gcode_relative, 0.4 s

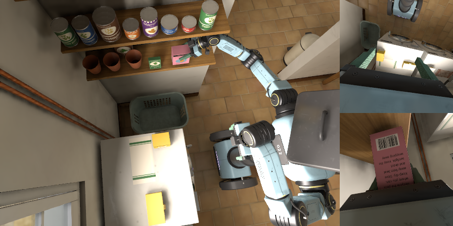R 471 -627 330, 82 0 -58, 0 100 0, 59. L 353 -52 550, 0 0 -100, 0 100 0, 110. Camera 639 10 1355, -5 -27 -96, -99 15 1

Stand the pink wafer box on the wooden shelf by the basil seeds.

T1 G91 G1 X-0.2 Y-0.2 Z-9.6 A0.0 B0.0 C0.0 S49.1
